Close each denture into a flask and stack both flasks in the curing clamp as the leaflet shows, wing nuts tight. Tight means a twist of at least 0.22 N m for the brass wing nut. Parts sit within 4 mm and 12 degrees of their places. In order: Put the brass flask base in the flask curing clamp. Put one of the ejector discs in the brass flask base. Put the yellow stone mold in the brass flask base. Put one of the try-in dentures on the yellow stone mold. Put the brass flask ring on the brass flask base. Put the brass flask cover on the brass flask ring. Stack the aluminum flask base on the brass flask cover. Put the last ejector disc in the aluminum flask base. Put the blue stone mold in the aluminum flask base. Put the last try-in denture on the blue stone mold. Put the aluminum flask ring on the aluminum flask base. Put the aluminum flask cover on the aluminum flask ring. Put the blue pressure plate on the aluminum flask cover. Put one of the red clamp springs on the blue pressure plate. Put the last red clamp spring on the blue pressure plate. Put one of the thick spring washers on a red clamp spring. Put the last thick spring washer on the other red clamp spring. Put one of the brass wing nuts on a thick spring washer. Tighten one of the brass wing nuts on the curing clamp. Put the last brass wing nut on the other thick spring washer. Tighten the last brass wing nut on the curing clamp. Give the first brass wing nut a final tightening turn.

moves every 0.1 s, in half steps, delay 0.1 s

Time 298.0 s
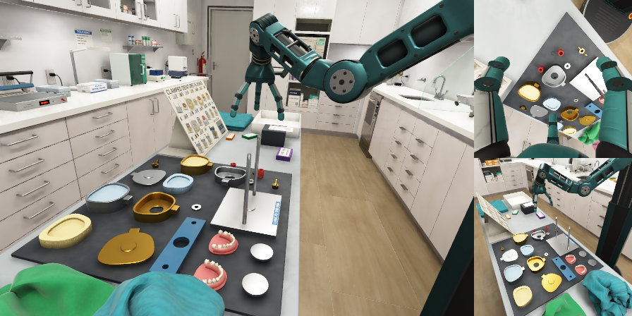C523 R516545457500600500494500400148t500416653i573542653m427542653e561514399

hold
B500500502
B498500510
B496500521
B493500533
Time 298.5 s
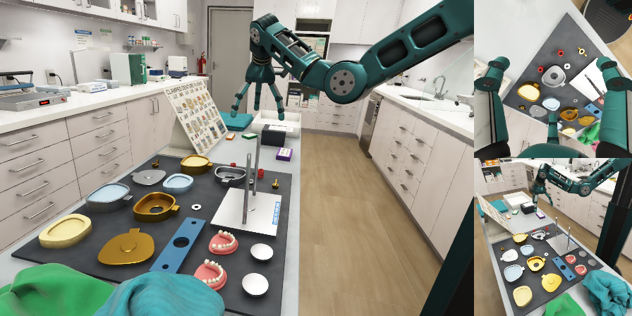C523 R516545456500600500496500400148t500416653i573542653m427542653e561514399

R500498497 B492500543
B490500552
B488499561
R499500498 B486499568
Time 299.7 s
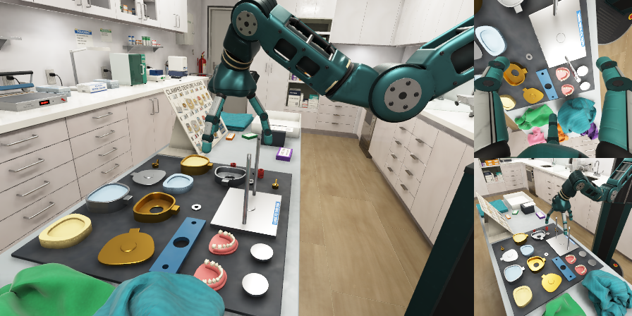C523 R496545383500600500550500413148t500416653i573542653m427542653e565514360

B487499568
B488499560
B490499550
R500500503 B492499540
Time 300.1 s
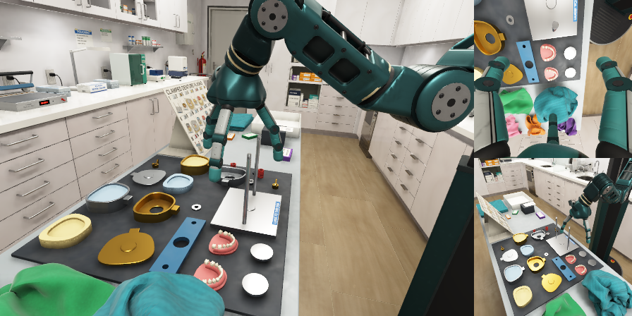C523 R499545356500600500566500425148t500416653i573542653m427542653e571514347

R500500503 B494500530
B496500520
hold
R500500503 B505500497
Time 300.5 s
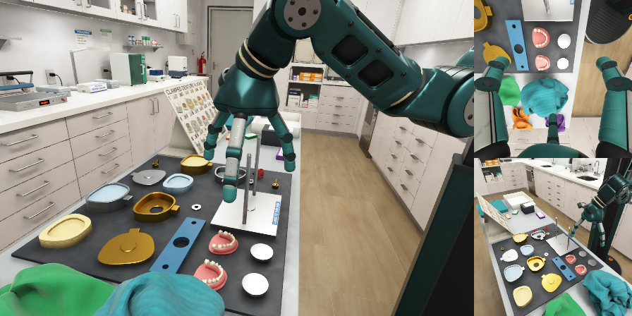C523 R502545345500600500573500432148t500416653i573542653m427542653e575514342

B517499485
R497502500 B531499474
R493504495502500499500 B544498465
R491506492 B554498457
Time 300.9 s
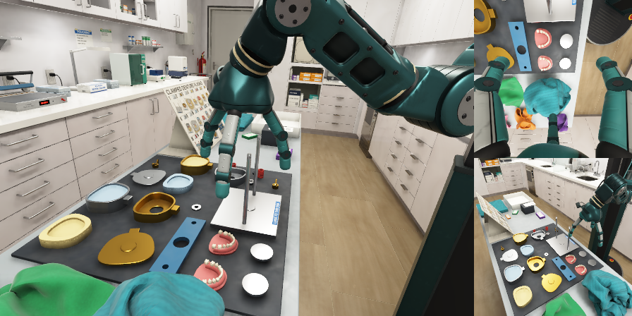C523 R499544347500600499570500429148t500416653i573542653m427542653e570514340

B561497451
B564497448
B565497447
B562497449
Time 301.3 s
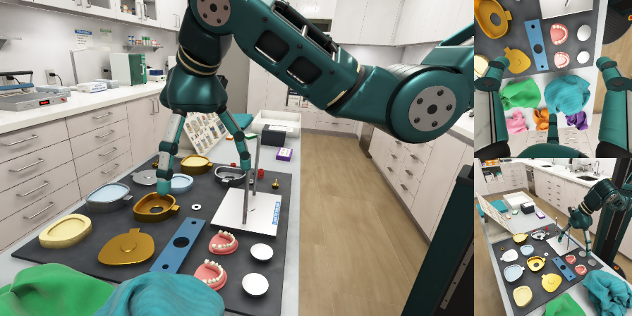C523 R480545348500600500560500420148t500416653i573542653m427542653e551514333

R501500504 B556497454
B547498462
B536499472
R506496501 B522499483
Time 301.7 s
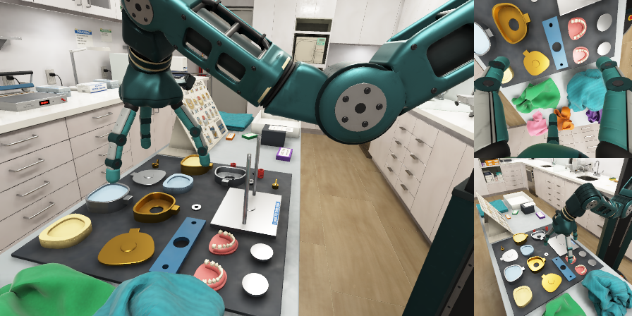C523 R463546354500600500549500413148t500416653i573542653m427542653e532514330

B509499492
B502499491
R507496502 B501499481
R502498503 B503499466
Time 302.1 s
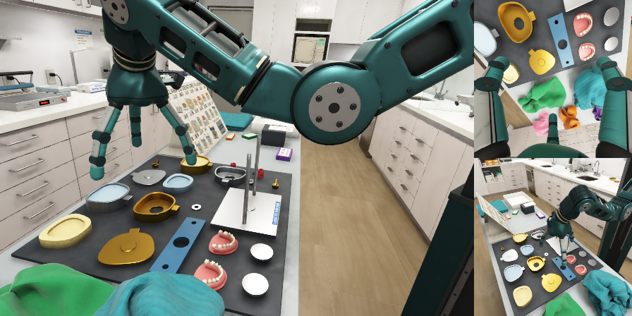C523 R459545356500600500546500411148t500416653i573542653m427542653e527514329

B505499454
B507499444
B508499436
R501500502 B508499430
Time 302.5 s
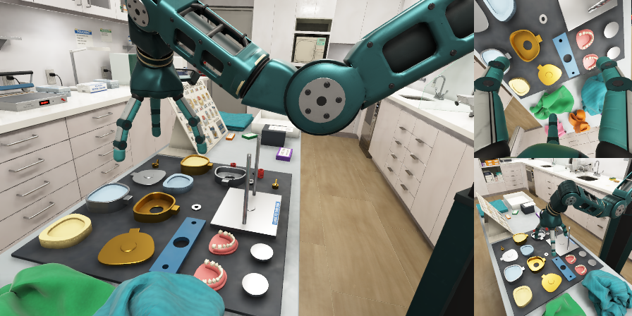C523 R462545373500600500534500406148t500416653i573542653m427542653e526514338

B508499424
R504500502 B509499421
R501500502 B509499420
B509499423
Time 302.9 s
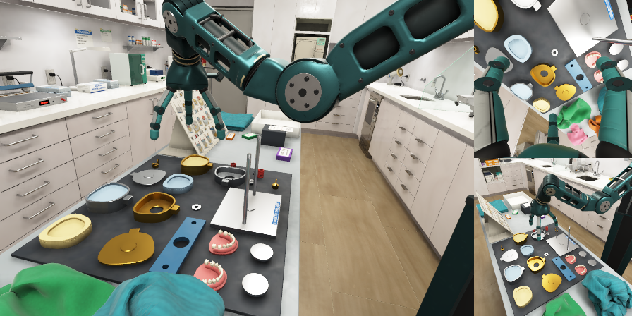C523 R473545402500600500513500401148t500416653i573542653m427542653e527514354

B508499427
B508499432
B507499440
B505499449
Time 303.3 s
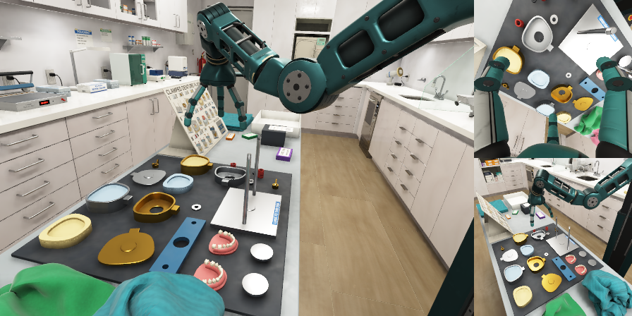C523 R488545428500600500491500400148t500416653i573542653m427542653e531514369

B504499461
R499500496 B503499472
B501499485
R496500495
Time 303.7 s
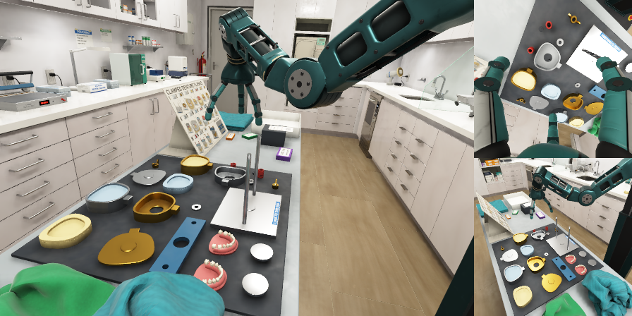C523 R500545441500600500479500402148t500416653i573542653m427542653e535514377

hold
hold
hold
hold
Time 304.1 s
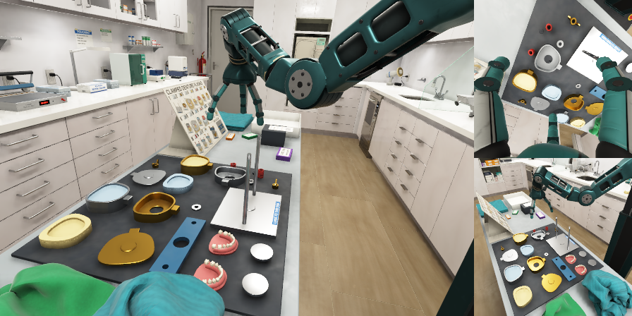C523 R500545441500600500479500402148t500416653i573542653m427542653e535514377

hold
hold
R499500498 B500500500
R495508494500496500500t500506500i495497500m505497500
